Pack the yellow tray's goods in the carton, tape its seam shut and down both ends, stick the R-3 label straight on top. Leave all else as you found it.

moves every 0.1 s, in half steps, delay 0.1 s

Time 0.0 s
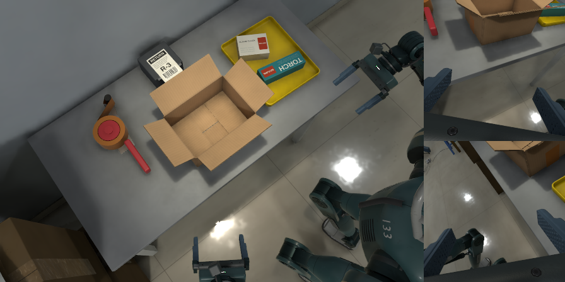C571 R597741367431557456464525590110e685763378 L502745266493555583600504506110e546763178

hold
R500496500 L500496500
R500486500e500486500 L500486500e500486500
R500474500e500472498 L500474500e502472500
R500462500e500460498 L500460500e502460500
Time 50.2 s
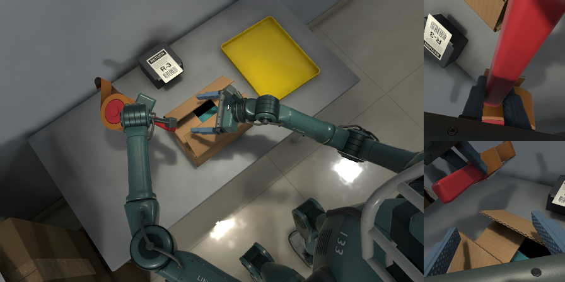C571 R483743352411544513515500599096e600745329 L449736357490589544465538414022e470685259

R493578493 L536452536509474475500
R500584496 L535464538509474475500
R502580500 L533474541509472473500
R504568502 L531478543509472473500
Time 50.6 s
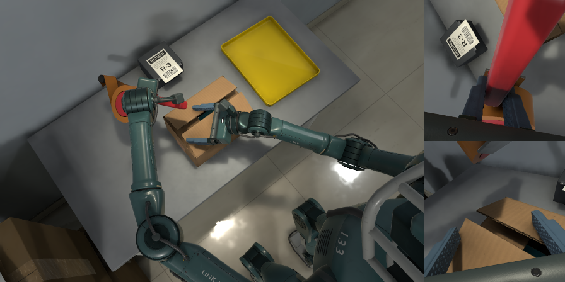C571 R482757350411543514515500599096e602748325 L457728364499588548492548413022e474683265

R504556502 L529480541509474475500
R506552499 L529480541509474475500
R506546499 L529480541509472475500
L529480545507472473500
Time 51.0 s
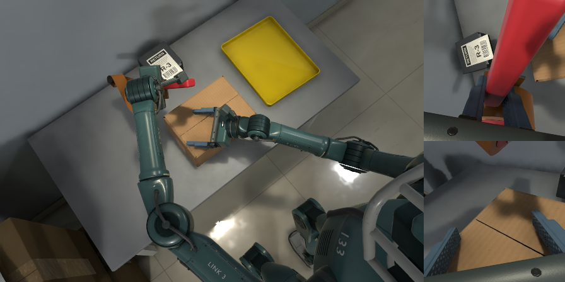C571 R481760350409539514515500599096e603749324 L464724373506584554519552417022e479683271

R508546503 L527482545507472473500
L529480543509474473500
L529480541509472475500
L529480541507472475500
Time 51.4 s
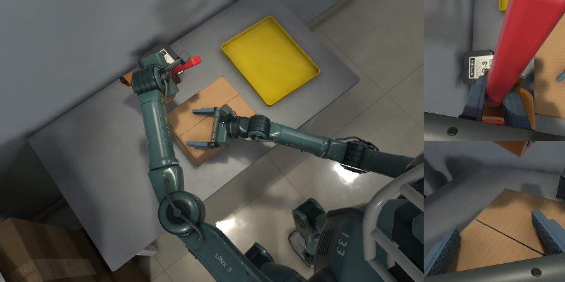C571 R481760350409539514515500599096e603749324 L470720381512579560545550426022e484683276

L531480539507474473500
L532480537509474473500
L534480532509472473500
L538480532509472473500
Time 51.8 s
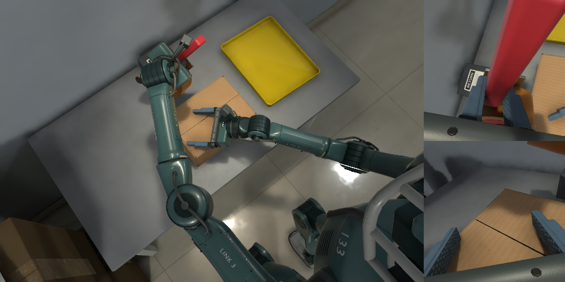C571 R481760350409539514515500599096e603749324 L478715388515573567568542440022e487683279

L539480528507474473500
L541482526507474473500
L543480525509472471500
L541480526509472471500
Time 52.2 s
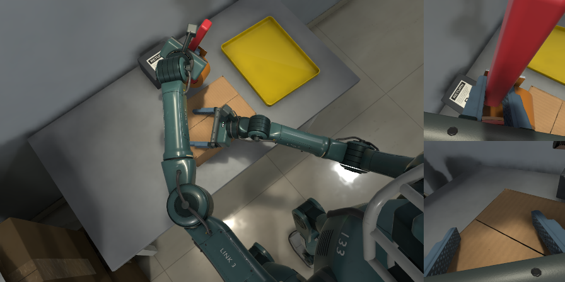C571 R481760350409538514515500599096e603749324 L488710394515564575587527460022e487683279

L543482525507472471500
L545482527507474471500
L548482529509474471500
L545484527509472471500
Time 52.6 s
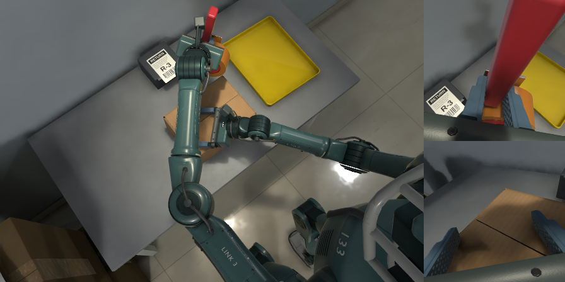C571 R481760350409539514515500599096e603749324 L498707400512557581597510479022e488683280

L545492527507472471500
L545496527507472471500
L543502527507472471500e522492514
L545506527509474469500e524492515
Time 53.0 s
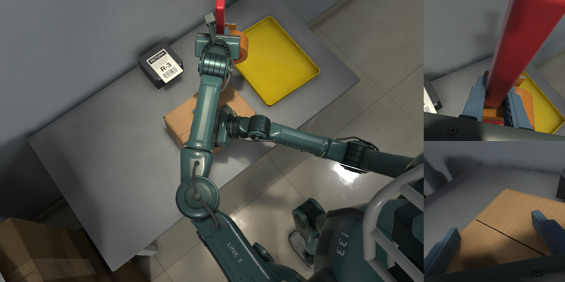C571 R481760350409539514515500599096e603749324 L507706404507551586600493496022e492681283

L543510525509474469500
L545512525507472471500
L545512527507472471500
L545516525507472469500
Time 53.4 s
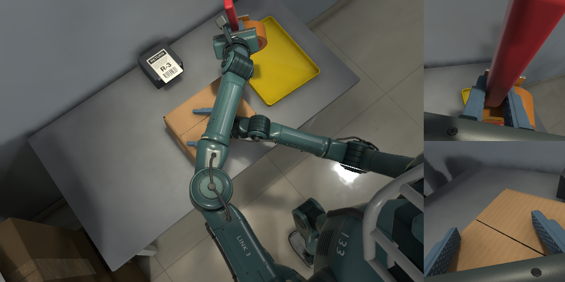C571 R481760350409539514515500599096e603749324 L517708410500545589595473514022e500682288

L541518522509472469500
L536518516509472469500
L531518509509474469500
L526518501507476471500
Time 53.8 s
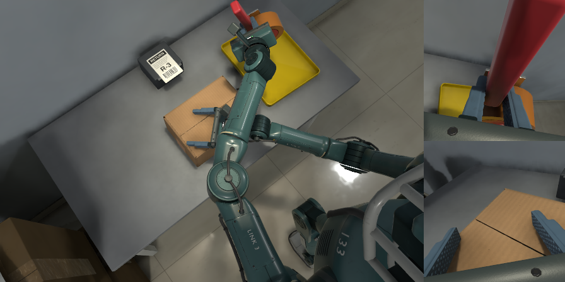C571 R481760350409539514515500599096e603749324 L525712413491541591583452530022e507687291

L514510500506484481500
hold
hold
L496502500500500496500
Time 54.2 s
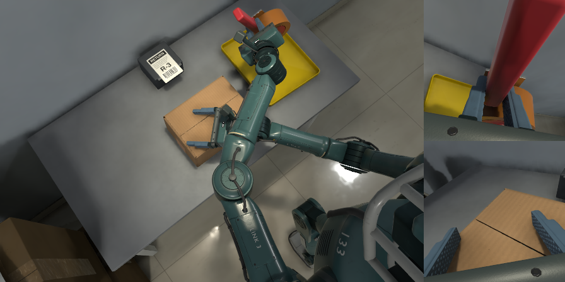C571 R481760350409539514515500599096e603749324 L527713412488540591576445534022e509689292

hold
hold
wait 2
L496502504
L494504505
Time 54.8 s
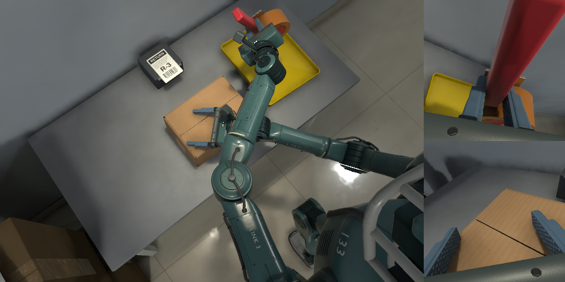C571 R481760350409539514515500599096e603749324 L527713412488540591576445535022e509689292

hold
hold
hold
L504510496503490490500
L511518489506480481500
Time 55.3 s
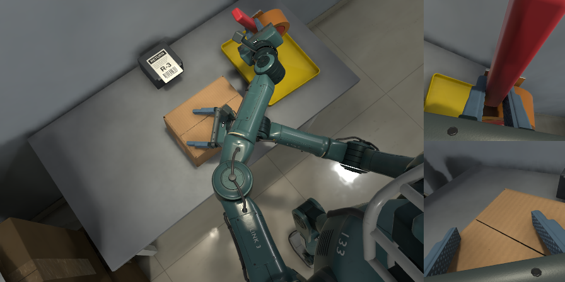C571 R481760350409539514515500599096e603749324 L527713413487540591575445535022e509690292

L516522482502478484500
L512520479497482492500e505494506
L507522473489488507500e503478506
L500526468482490518500e505480506
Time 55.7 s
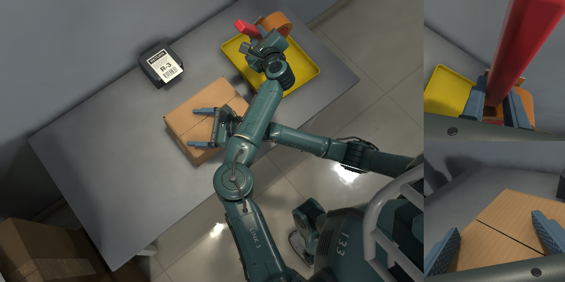C571 R481760350409538514515500599096e603749324 L530718408477542588565439545022e510690292

L500526466477494525500e509484507
L498526468477498529500
L496522468477498531500
L496522468477498529500
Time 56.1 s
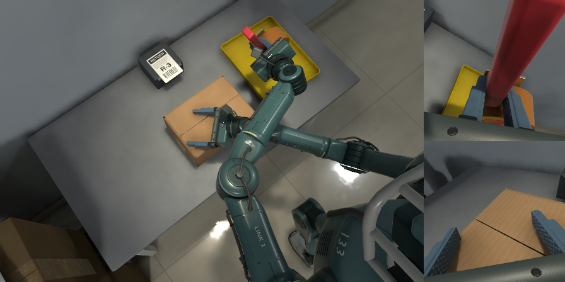C571 R481760350409539514515500599096e603750324 L530723401465550579573462556022e512687293

L499520470477500529500
L497518472479500529500
L496512482486500518500
hold
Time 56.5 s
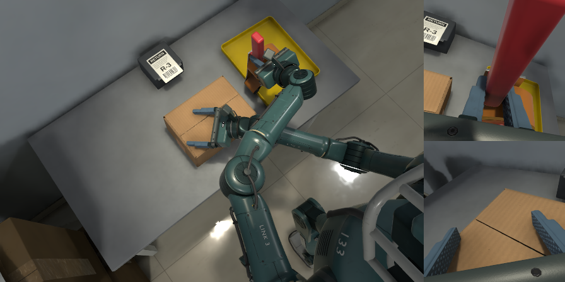C571 R481760350409539514515500599096e603750324 L530727394453554570578488561022e515686294

hold
hold
L484520484502500500500
L470536463504500500500
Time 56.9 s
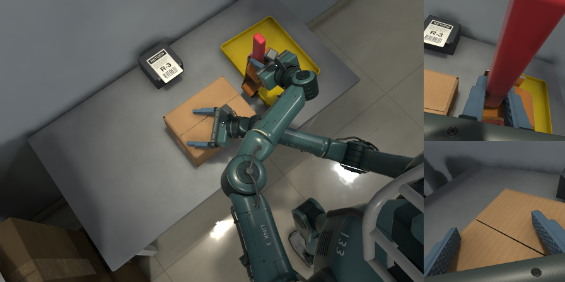C571 R481760350409539514515500599096e603750324 L530727394453554570578489561022e513686293

L461536458504500500500
L462520468504500498500
L474506481
L479498490500498498500
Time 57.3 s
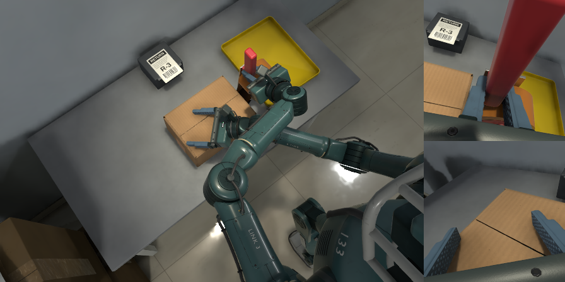C571 R481760350409539514515500599096e603750324 L524733386454552572579485560022e502688289

L485488494
L485476496496498504500
L485464496498498504500
L479456494500498502500e483468492
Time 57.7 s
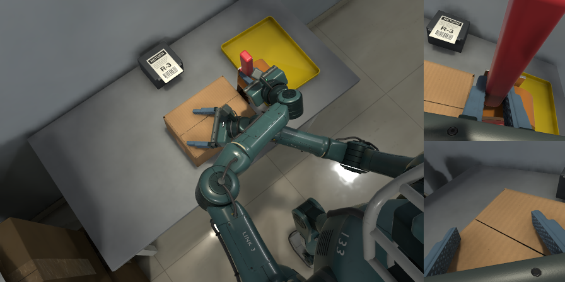C571 R481760350409539514515500599096e603750324 L523729385456552573578482560022e500686288

L479452492502500500500e483466492
L479450492502498500500
L483458492500498500500
L483464496
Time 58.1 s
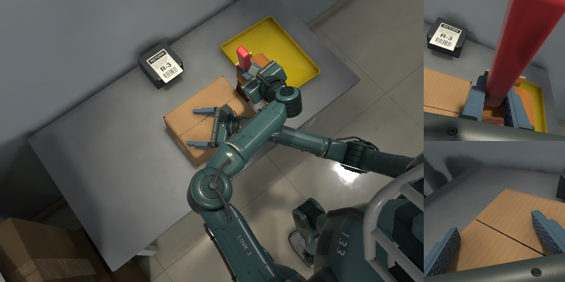C571 R481760350409539514515500599096e603749324 L520719383458551575577476559022e495680285

L481474494498498502500
L479482490498500500500
L481496490500500500500
R508542501 L479508490
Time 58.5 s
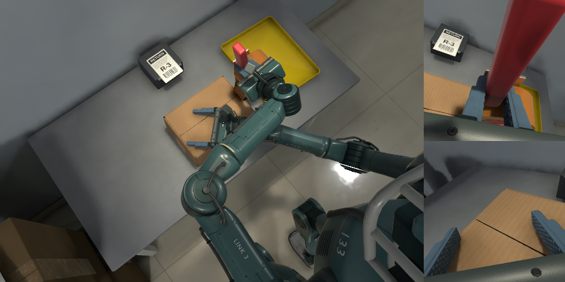C571 R481760350409539514515500599096e603749324 L517714381458551575577476559022e492678283

R510522499 L476518487
R515500494498498486500 L465522480
R533490472499492490500 L455522473494500505500
R553484450500484496500 L448522466491498507500
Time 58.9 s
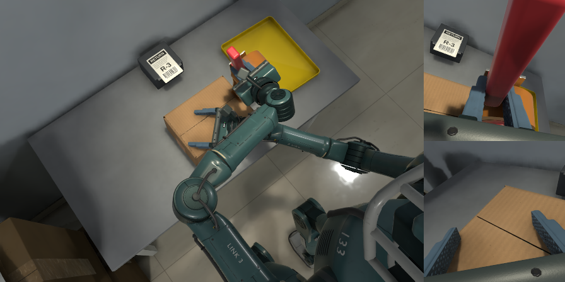C571 R485759348411543512513500599096e606750324 L512714377460549577576471558022e486679278

R565492434500478498500 L449524459492498503500
R567502434500478498500 L447524458496500498500e457498455
R550512448500482500500 L436526453500500496500
R529520469500488500500 L430526448499500494500
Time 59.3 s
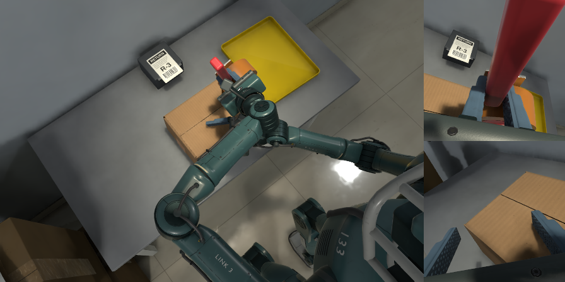C571 R497759336410544500501500600096e619753325 L503714370460549578576470558022e476678268

R513526488 L423528442501500492500
R504534496 L419528439503498490500e450514415
R502544498 L414530435505498487500e453514403
R504552500 L412532434504500485500e458518396
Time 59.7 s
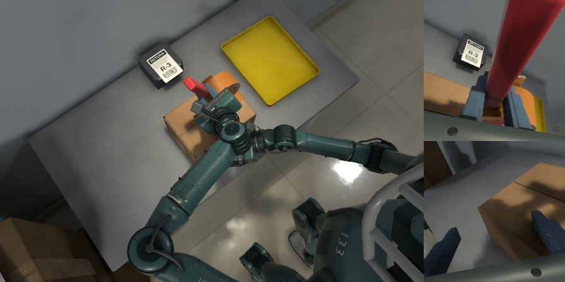C571 R499761333408540498497497600096e622753324 L486715357465546582572457555022e465681249

R504554500 L408534432506500483500e467522387
L406536432508498483500e477520390
L410538436510498483500
L417538441510500483500
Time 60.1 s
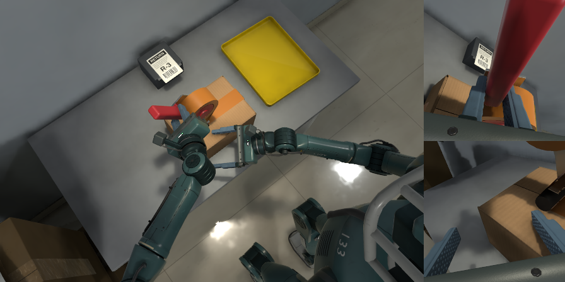C571 R499761333407538500497494600096e623753323 L470717344472542586565442549022e460686224

L426538448508500485500
L437538459507498487500
L461530476
L483522492494500503500
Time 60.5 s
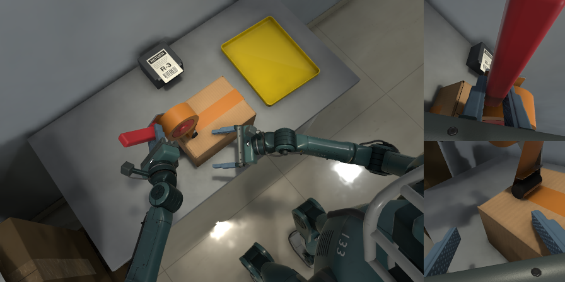C571 R499761333407538500497493600096e623753323 L457722334478536591555428542022e460691210

hold
hold
L464528484502498496500e505520477
L434536465510498485500e513536452
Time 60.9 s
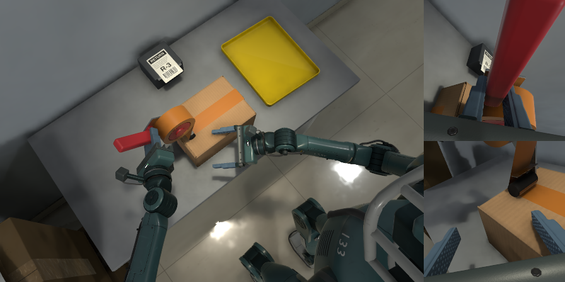C571 R499761333407538500497493600096e623753323 L456722333478535591555427541022e461692209

L425542456512498483500e514534450
L439540463510500485500e512528466
L450546469510498485500
L457548475512498483500
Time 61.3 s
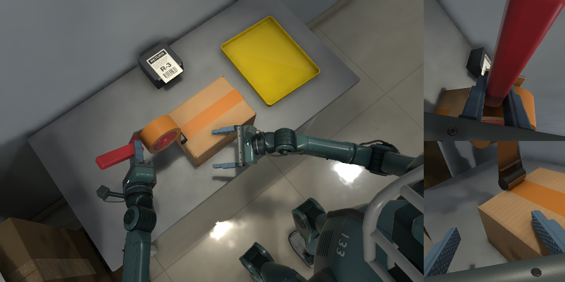C571 R499761333407538500497493600096e623754323 L443729324482528594544416533022e464699200

L472542485518500478500
L483548492517500476500e508534503
L492550499516500480500e509536507
L494546503512498485500
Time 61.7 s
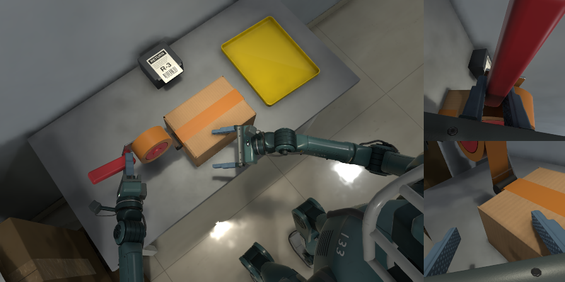C571 R499761333407538500497493600096e623754323 L438739321486520597531408524022e466706200

L500542504
L505534506
L507528509502502498500
L509524511500502500500
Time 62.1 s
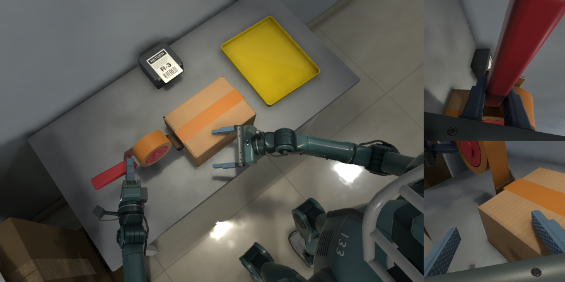C571 R499761333407538500497493600096e623754323 L438747320485518597528406522022e467710201

L512520515496502504500
L514516515493500507500
L512510513496500504500
hold
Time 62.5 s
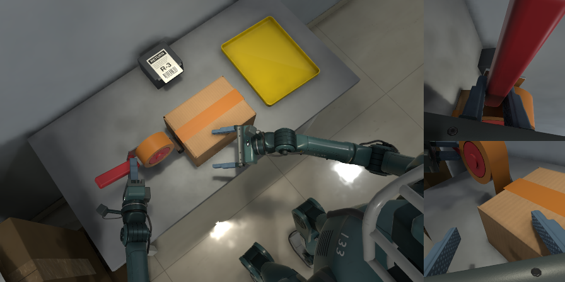C571 R499761333407538500497493600096e623754323 L439751322484523596534410527022e468713202

hold
L503498508504502496500
hold
hold
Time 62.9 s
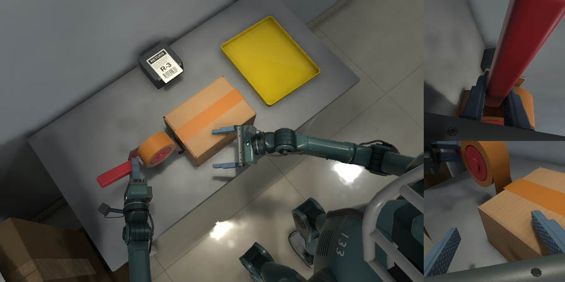C571 R499761333407538500497493600096e623754323 L439751322484522596535410527022e468713202

L518482516495500507500
L531464529484500520500
L538452534481502524500
L538454534483504524500
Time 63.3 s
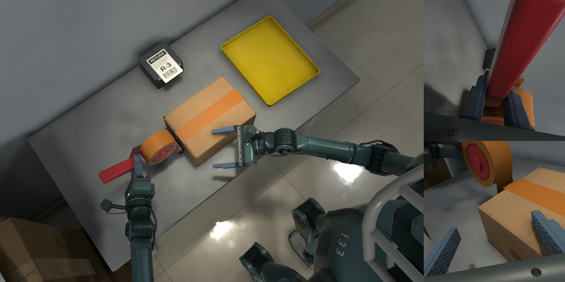C571 R499761333407538500497493600096e623754323 L443747325480530593544418536022e469715202

L536454532485502524500
L534452532485502524500
L529458529486502520500
L523466524488502515500
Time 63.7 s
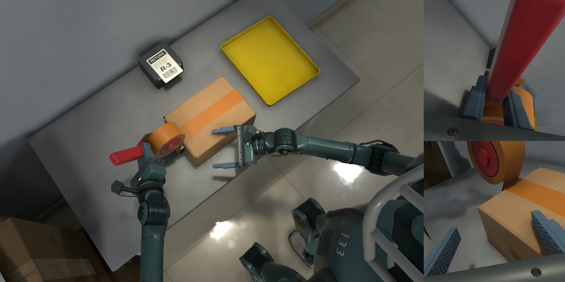C571 R499761333407538500497493600096e623754323 L450737330474539588560435546022e467715207

L516480516495500509500
L507490511500500502500
hold
L498498504504500496500
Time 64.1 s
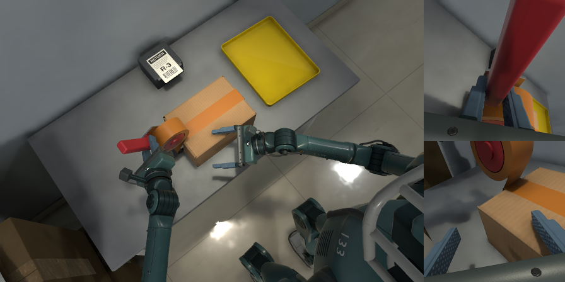C571 R499761333407538500497493600096e623754323 L453734332471542586565443550022e467715210

L492496499505500493500
L483494492507500491500
R506546499 L468494482509500489500
R506538499 L456492471509498487500
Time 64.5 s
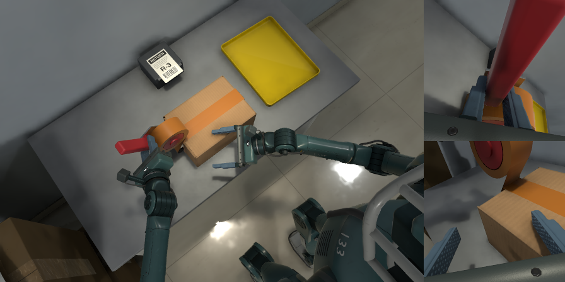C571 R499761333407538500497493600096e623754323 L451733331473541587563439548022e467713207

R510520499 L454488469511498487500
R516498496486498485500 L461484474511500487500
R518474496 L465480476512500485500
R514452496 L469476477512498483500
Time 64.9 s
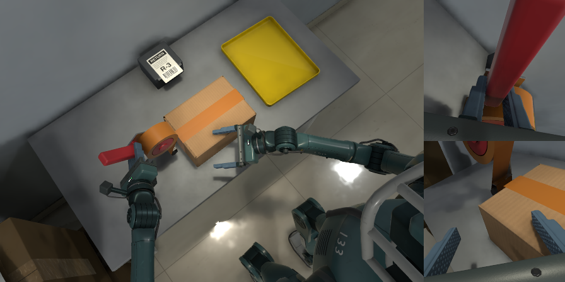C571 R501760333410543497496498600096e623753325 L442730325477537590557430543022e466707200

R508460497 L482482484509498489500
R504484500 L493494495
hold
hold
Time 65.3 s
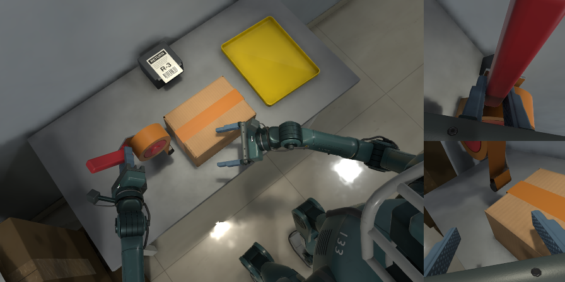C571 R502754332410544497496500600096e623752326 L439728322478534591552425541022e466705198

L500498498504500498500
hold
L500500500
Le504512502
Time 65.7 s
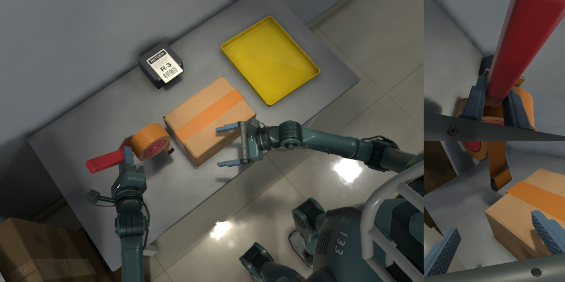C571 R502754332410544496496500600096e623752326 L439728322478534592552424540022e466705198

Le508526501
L502498500e512534501
Le514538502
Le515538504
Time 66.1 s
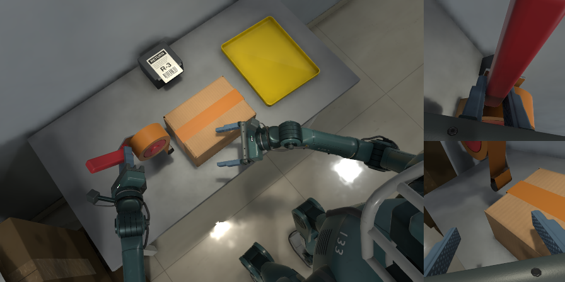C571 R502754332410544496496500600096e623752326 L439728322478534592552424540022e468711199

Le517544506
Le519544508
hold
hold
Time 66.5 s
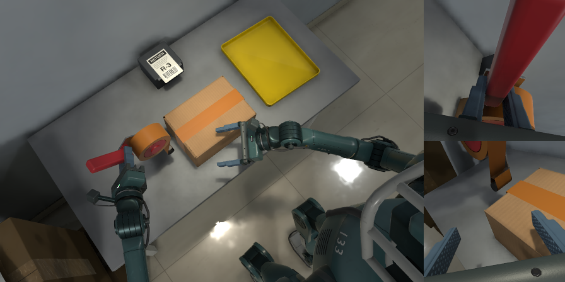C571 R502754332410544496496500600096e623752326 L439728322479534592552424540022e471718200

hold
R525490529500498498500 L498496500497514508500e492486501
R553480560500498496500 L494492501494526519500
R567472579502500496500 L490492497495530527500
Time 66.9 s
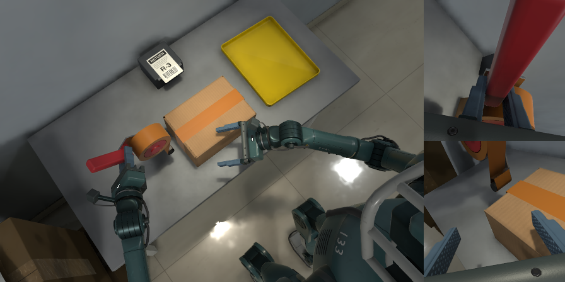C571 R505753336411545496495500600096e627750331 L439728322483535592557428538022e470716200

R565474577501500494500 L489496491495528529500
R563474575499500494500 L491498489495526529500
R565474577499500494500 L491496491495526529500
R565474577501500494500 L495498493495526527500
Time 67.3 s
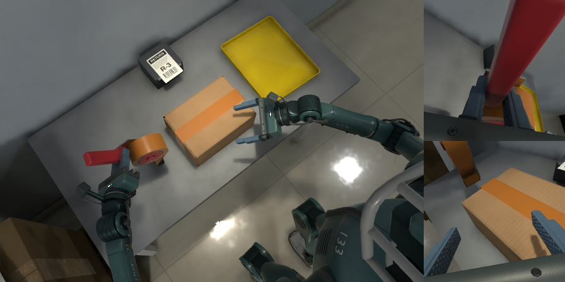C571 R521746354413549496495500600096e639742340 L436727321496538593580446526022e469714201

R565474575501500494500 L495500493495526527500
R565474575 L497500494497526528500
R565474577499502494500 L502500498497526528500
R565476577501502494500 L506500501495526527500
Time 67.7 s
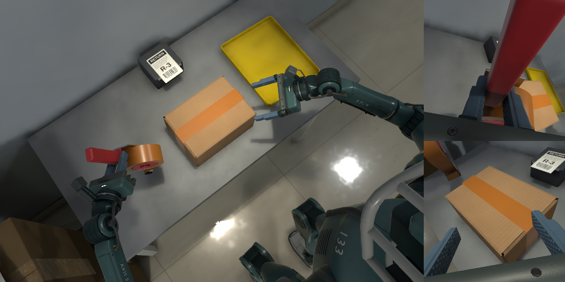C571 R533742368414552496495500600096e649733346 L436727319504541591592462513022e468715204

R560476572501500494500 L506500503493528527500
R537484544 L509504507493528527500
R514494517 L509508509495526527500
L505512511495526529500
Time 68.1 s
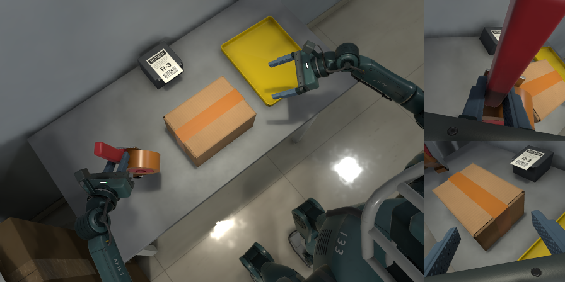C571 R543737380416555496495500600096e653728349 L437728321512547587598482495022e467715209

L504512514495528529500
L504512516495528527500
L504516516495526527500
L504516514495526529500
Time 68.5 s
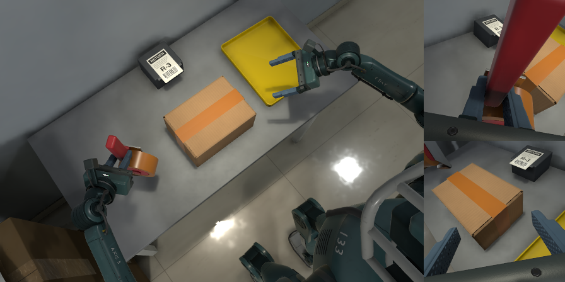C571 R543738380416555496495500600096e653728349 L438731324519554582597503476022e466715216

L504516514493526529500
L502514514493526527500
L504514516493528527500
L502516516495528529500
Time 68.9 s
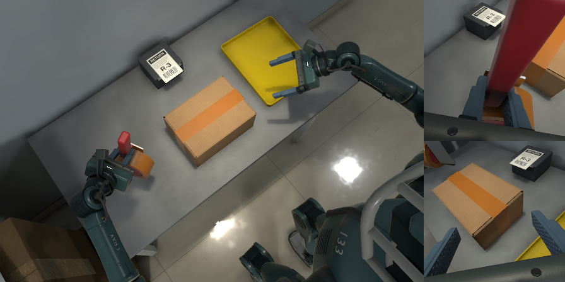C571 R543738380416555496495500600096e653728349 L438735327522562575588521458022e466713223

L502516514495526529500
L501518512493526529500
L499518512493526529500
L497520512493528529500
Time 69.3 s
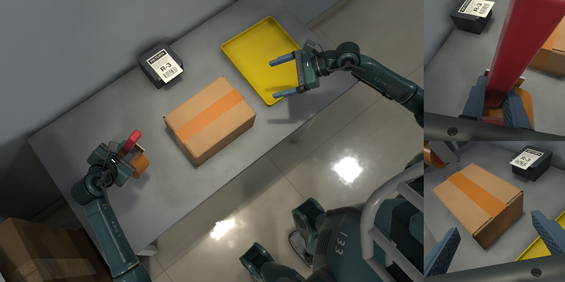C571 R543738380416555496495500600096e653728349 L439739330521570568572536441022e466712230

L495522511493526529500
L495522511495526527500
L495522511495526529500
L493522511493528529500
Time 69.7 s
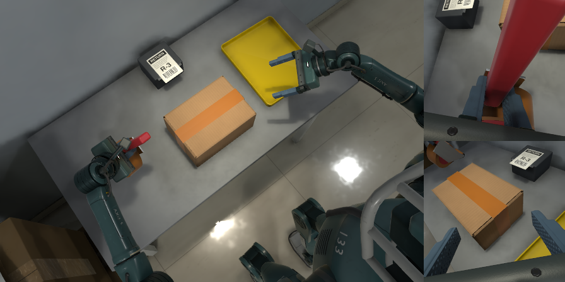C571 R543738380416555496495500600096e653728349 L438744333519577561551546427022e466711236

L493522509493528529500
L493522509493526529500
L493522509493526529500
L493520511493526529500
